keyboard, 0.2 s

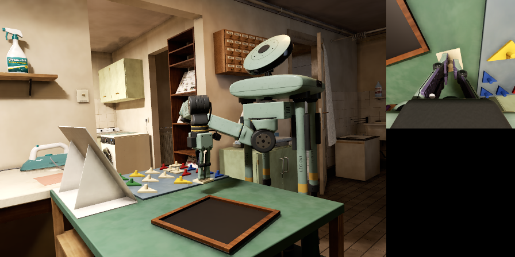R 22 220 916, 1 100 1, -49 0 87, 10. Base. Camera 294, 0 6 100, 100 5 0

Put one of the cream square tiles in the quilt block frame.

> d8 f1 s53 q1 x10
